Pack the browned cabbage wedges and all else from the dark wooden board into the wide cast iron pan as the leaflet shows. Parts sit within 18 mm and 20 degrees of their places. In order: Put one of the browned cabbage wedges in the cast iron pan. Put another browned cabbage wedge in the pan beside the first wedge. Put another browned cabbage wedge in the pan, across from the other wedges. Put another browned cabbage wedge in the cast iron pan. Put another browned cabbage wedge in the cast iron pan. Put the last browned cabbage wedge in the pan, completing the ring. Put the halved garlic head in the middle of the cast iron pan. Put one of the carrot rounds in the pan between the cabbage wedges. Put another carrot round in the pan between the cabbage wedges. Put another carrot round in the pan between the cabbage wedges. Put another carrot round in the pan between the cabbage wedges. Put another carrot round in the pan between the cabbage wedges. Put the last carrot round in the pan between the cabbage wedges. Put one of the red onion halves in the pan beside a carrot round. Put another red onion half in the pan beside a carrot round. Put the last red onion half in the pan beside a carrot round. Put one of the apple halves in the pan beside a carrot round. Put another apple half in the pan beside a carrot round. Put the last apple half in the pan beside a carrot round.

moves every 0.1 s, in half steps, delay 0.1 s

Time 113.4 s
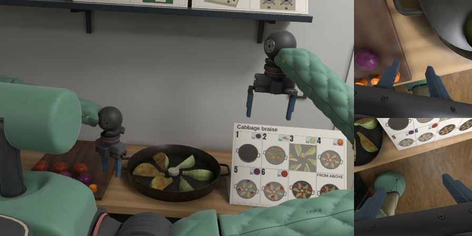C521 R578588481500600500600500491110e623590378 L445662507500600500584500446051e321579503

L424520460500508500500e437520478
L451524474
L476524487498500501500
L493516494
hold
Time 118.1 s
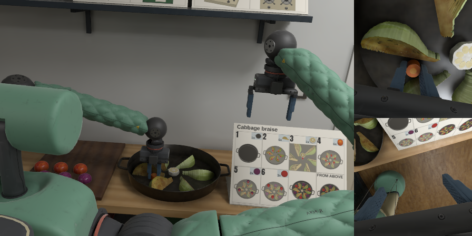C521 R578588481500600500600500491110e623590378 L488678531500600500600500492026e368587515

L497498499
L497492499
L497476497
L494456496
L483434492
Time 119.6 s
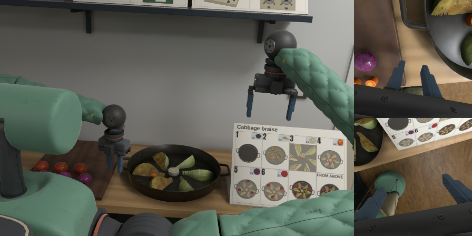C521 R578588481500600500600500491110e623590378 L446662513501600500591499458031e320580502

L404502458499526503500e418512465
L409510460498520501500e422516463
L422520465498514501500e431524470
L450524477
L474526488
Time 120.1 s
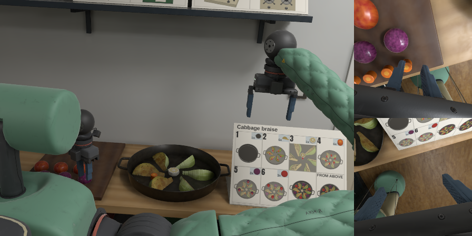C521 R578588481500600500600500491110e623590378 L423665503500600500581500442031e300584493

L491514495
L497504497500500500500
hold
hold
L497512497500500500506
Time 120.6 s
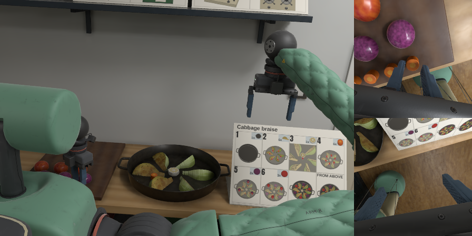C521 R578588481500600500600500491110e623590378 L422668502500600500581500442031e299585493

L497526497
L497528497
L497520497
L497510497
hold
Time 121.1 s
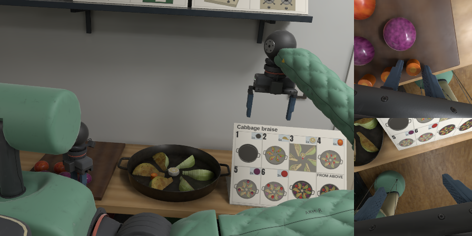C521 R578588481500600500600500491110e623590378 L421674502500600500581500442037e299589494

hold
hold
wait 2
L499498498500500500480
hold
hold
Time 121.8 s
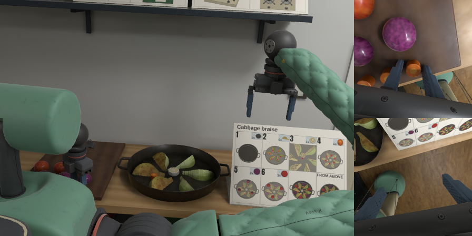C521 R578588481500600500600500491110e623590378 L421675502500600500581500442026e299589494

hold
hold
hold
L497478499502500499490
L501458502e505478496
L521442517e525470506
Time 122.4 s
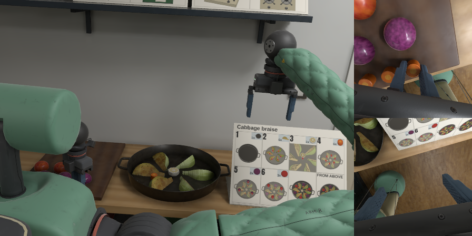C521 R578588481500600500600500491110e623590378 L421671502500600501581500442024e299586493

L545440532498502501500e549472521
L568460548498508501500e572484537
L580480560500514500500e583498546
L581492562502518499500e587508546
L580496560502522499500e588510543
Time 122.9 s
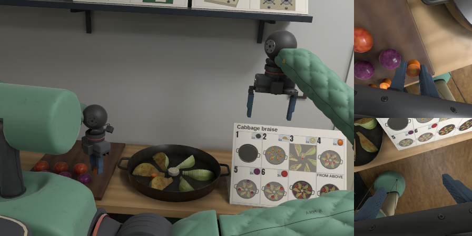C521 R578589481500600500600500491110e623590378 L440662516499600499575500434024e317582502

L583498561501524497500e592514542
L586496562501524497500
L583498561502522499500
L586498562502524499500
L584498563502524499500
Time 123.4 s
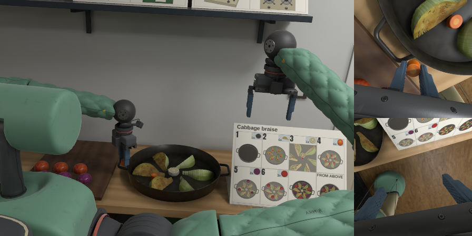C521 R578588481500600500600500491110e623590378 L463662533500600499559500419024e340585511

L584498563502522499500
L584500563502522499500
L580506560502520499500e601526518
L571526553502514499500
L555544543
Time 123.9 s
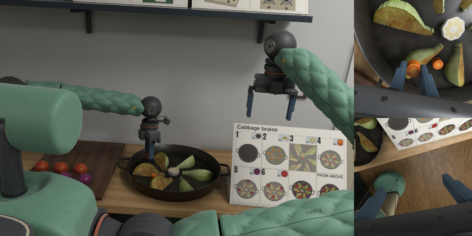C521 R578589481500600500600500491110e623590378 L485664550499600499543499410024e364591516

L531556525
L508556507
L495544498
L496528495
L498510496
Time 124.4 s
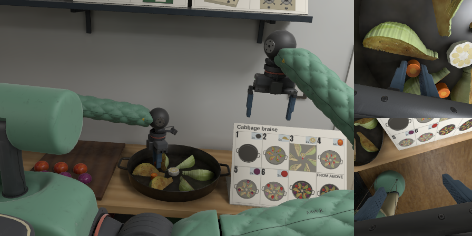C521 R577588481500600500600500491110e623590378 L490677553500600500543500410024e370599518

L499502498
hold
hold
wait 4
L495498498
hold
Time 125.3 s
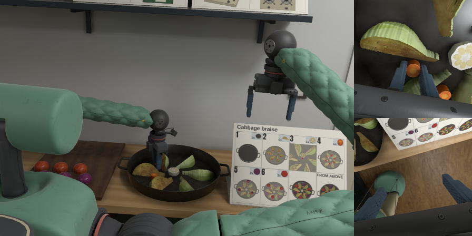C521 R578588481500600500600500491110e623590378 L490678553500600500543500410024e370599518

L497498499
hold
L499498498502502499510
L497498499502502499508
L497498499500500500500
hold
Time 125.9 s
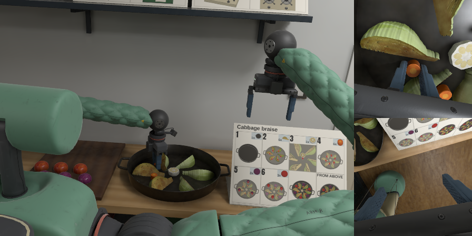C521 R578588481500600500600500491110e623590378 L489678553500600500542500409034e369599518

L498486496
L498468496
L490444493
L478424486
L454428473499502498500e463464491
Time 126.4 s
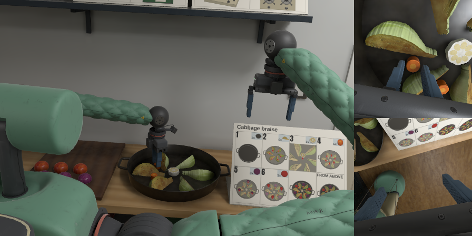C521 R578589481500600500600500491110e623590378 L488670552500600500542500409032e367594517

L429454456500508500500
L414478447500514500500
L408492443500518500500
L407498441498518501500
L407498441498520501500
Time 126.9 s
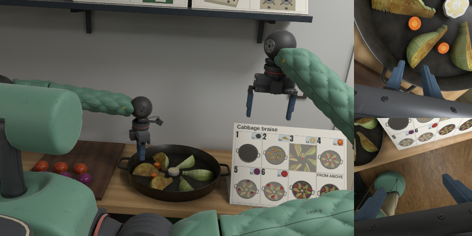C521 R577588481500600500600500491110e623590378 L468662540500600501532501405032e343588512

L410498442498520501500
L409498441498520501500e417506477
L407498441498520501500e417504472
L408498443500518500500e420504469
L407500441500520500500
